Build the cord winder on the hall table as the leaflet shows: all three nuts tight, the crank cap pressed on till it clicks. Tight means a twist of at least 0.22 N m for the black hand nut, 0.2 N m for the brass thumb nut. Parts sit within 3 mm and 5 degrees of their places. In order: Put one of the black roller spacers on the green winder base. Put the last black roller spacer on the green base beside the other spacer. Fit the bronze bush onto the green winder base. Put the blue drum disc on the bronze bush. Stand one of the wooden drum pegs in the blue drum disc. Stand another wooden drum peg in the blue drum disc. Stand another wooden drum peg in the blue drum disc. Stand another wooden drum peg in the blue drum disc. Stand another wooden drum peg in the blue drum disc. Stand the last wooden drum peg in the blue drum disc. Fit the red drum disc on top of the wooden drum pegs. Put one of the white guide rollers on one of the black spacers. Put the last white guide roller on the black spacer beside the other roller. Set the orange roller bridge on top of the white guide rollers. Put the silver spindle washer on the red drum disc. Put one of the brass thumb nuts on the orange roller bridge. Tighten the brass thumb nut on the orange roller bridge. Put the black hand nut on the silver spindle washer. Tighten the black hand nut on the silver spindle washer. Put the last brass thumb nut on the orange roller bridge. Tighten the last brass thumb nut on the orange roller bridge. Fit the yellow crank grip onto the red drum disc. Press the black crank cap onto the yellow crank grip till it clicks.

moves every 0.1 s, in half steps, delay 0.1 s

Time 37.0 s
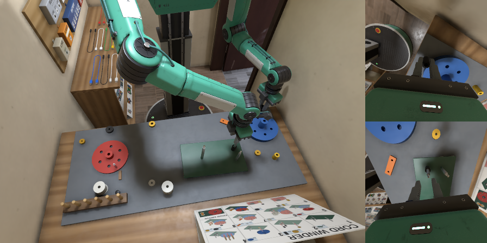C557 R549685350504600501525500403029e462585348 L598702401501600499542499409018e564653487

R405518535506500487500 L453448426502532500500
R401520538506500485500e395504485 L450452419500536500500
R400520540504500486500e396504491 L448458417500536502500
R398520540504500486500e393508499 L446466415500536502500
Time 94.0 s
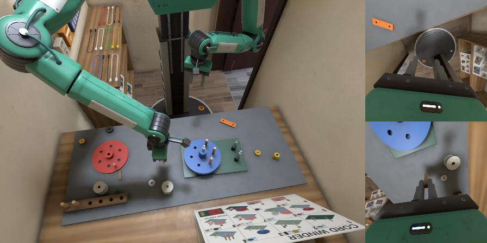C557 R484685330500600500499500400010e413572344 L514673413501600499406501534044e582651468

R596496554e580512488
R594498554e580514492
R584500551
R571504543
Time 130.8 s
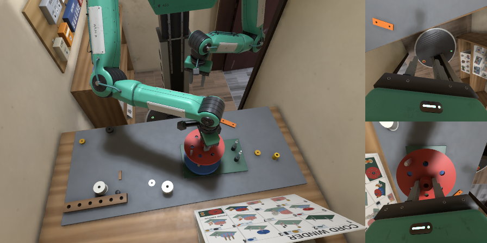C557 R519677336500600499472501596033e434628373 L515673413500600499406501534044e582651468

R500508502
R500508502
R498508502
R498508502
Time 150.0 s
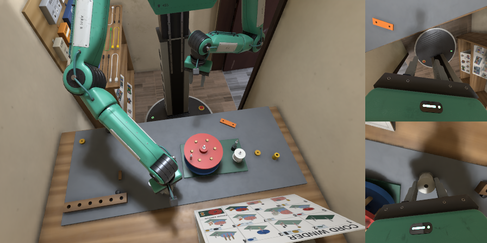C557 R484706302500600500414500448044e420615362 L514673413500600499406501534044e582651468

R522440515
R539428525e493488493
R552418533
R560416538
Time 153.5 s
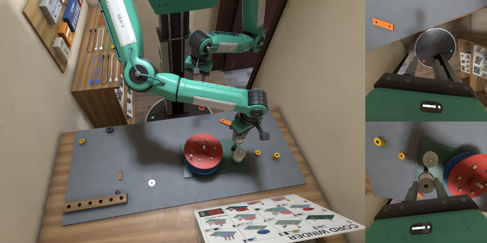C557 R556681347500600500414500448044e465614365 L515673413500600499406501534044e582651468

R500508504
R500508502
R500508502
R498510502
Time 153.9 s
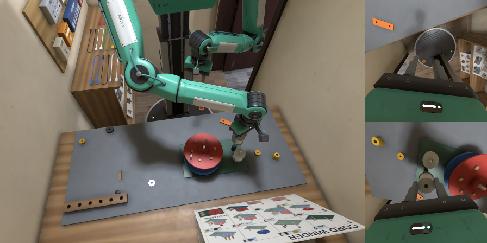C557 R556683347500600500414500448044e466615366 L515673413500600499406501534044e582651468

R498510502
R498510502
R500508502
R500508502
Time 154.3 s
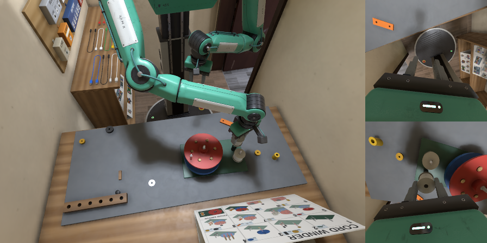C557 R556686347500600500414500448044e466615367 L515673413500600499406501534044e582651468

R498506502
hold
hold
R498500502
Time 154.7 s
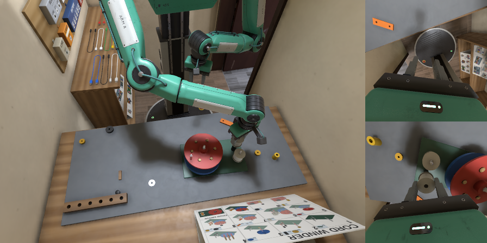C557 R556687347500600500414500448044e466616367 L515673413500600499406501534044e582651468

R498508502
R500518502e510510513
R500528502e512512516
R498534500
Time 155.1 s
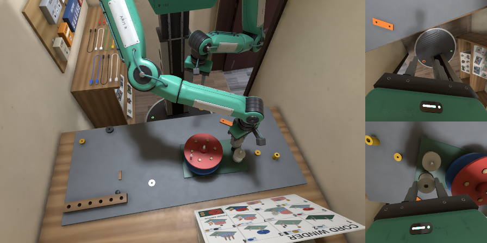C557 R556691347500600500414500448044e468617369 L515673413500600499406501534044e582651468

R498528500
R498520502500500500511
hold
hold
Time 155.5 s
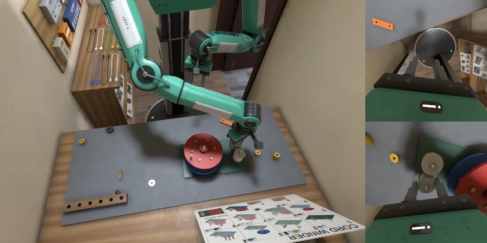C557 R556696347500600500414500448055e469618371 L515673413500600499406501534044e582651468

R500498502
hold
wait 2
R498480502 L504504497500494500500
R494460499 L511510491500486500500
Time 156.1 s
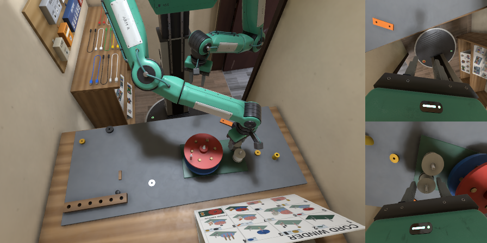C557 R556695347500600500414500448055e469618370 L515673413500600499405501532044e583651468

R485442494498498500500 L520516486500478500500
R469436488500494500500 L527522481500470500500
R444446477500490500500 L531526478500466500500
R419458468500488500492 L535528476500464498500
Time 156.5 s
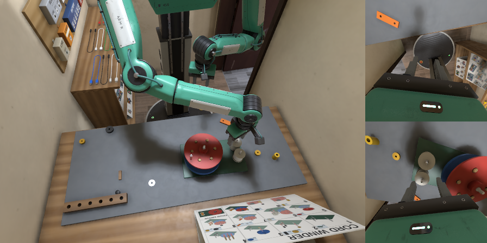C557 R550683344500600499417500445055e460615364 L521678409500600500401500513044e583651472

R404464462500484500500 L535528474498462498500
R398468459502484500500 L533528474498462500500
R394474459502484500500 L535528474500462500500
R394478459500482500500e405486486 L537528476500462500500
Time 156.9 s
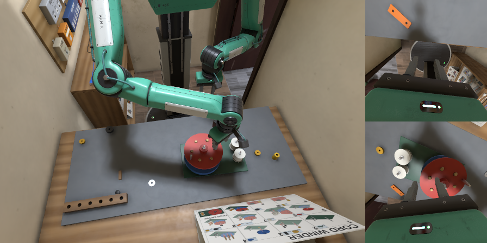C557 R529676335500600500423500436047e439612358 L529684403500600500401500485044e582651476

R394486459500482500500 L537528474498462500500
R394492459500482502500 L537528474498462500500
R395496457500482502500 L535528474500462500500
R398502459500484500500 L535528476500462498500
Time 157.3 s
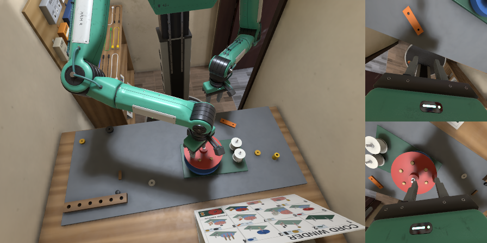C557 R507674326500600499433499426047e419608357 L537691397500600500409500458044e580651479

R406518462500486500500 L535528474498462498500
R412536465500486500500 L537528474498462500500
R419556468500486500500 L537528474500462500500
R425568471500488500500 L537528476500464500500
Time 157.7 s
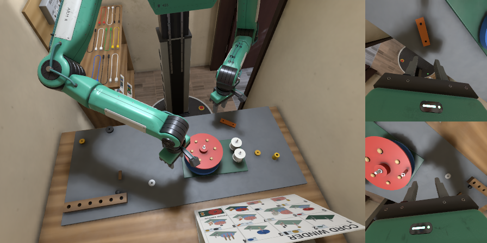C557 R488682318500600499441500419047e407606359 L544697392500600500425500434044e576652479

R425578471500488500500 L537530474498462500500e489504491
R427576471500488500500 L535528476498464500500
R435568474498488500500 L533524478500468500500
R440560478498490500500 L529520481500472500500
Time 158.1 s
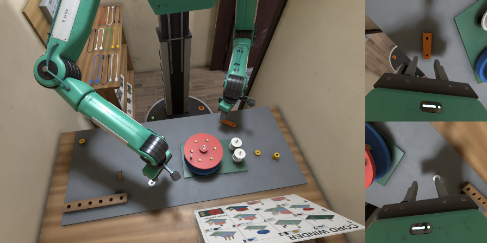C557 R473698312501600500449500414047e403609363 L552703386500600500444500417044e573653477

R456544484500494500500 L522516487500478498500
R469530488500496502500 L515510490498484498500
R486514496 L509504495498492500500
hold
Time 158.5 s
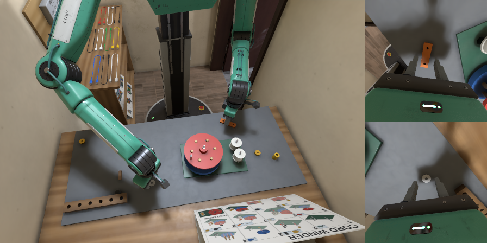C557 R466706309500600500452500412047e402611364 L555706384501600500455500411044e571653476

hold
hold
hold
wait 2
R504496500
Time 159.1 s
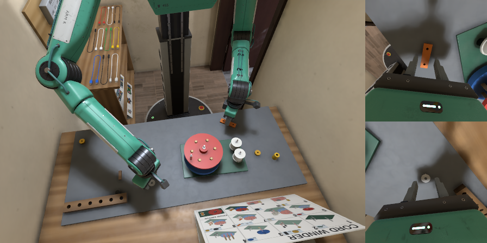C557 R466705309500600500452500413047e402611364 L555706384501600500455500411044e572653476

hold
R502498502
hold
hold
L502512502
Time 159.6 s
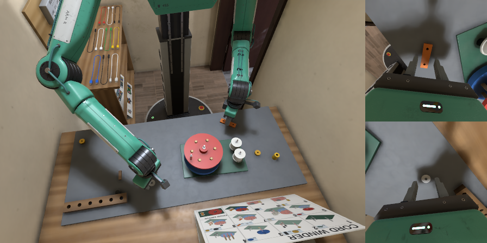C557 R466705309500600500452500413047e403611364 L555706384501600500455500411044e572653476

L502526502
L500530502
L500526502
L500516502
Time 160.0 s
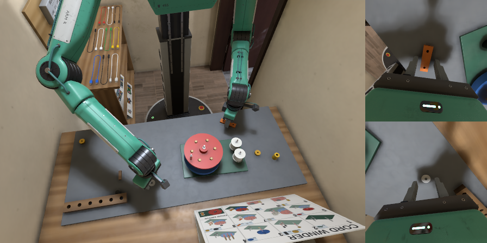C557 R466705309500600500452500413047e403611364 L555712384501600500455500411044e571653476

hold
hold
L502498502500500500460
L502498502500500500460
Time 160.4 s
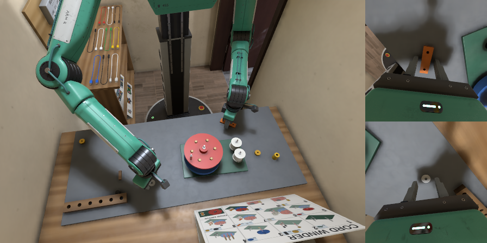C557 R466705309500600500452500413047e403611364 L555712384501600500455500411040e571653476

L502498500500500500460
hold
L500498502
hold
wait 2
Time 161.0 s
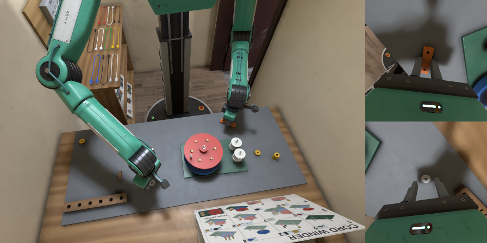C557 R466705309500600500452500413047e403611364 L555712384501600500455500411023e571653476

L500482498500502500500
L501462492500506500500
L502450480500514500500
L502448466500522500500
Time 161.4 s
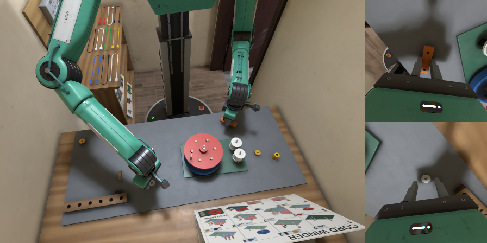C557 R466705309500600500452500413047e403611364 L555706382501600500450500413023e572653474

L502444454500530500500
L503442444500536500500
L503442442500538500500
L503442442500538502500
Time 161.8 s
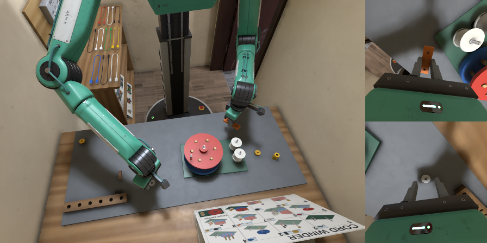C557 R466705308500600500452500413047e403611364 L556694370501600500431501428023e577652461

L503444444500540502500
L503450444500538500500e529478425
L503466444500538500500
L503482442500538500500
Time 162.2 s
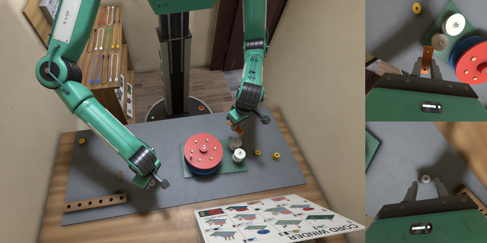C557 R466705309500600500452500413047e402611364 L556684358501600500413500451023e583647446

L503492444500538500500
L503496444500536500500
L502500450500534502500
L501502458498530502500
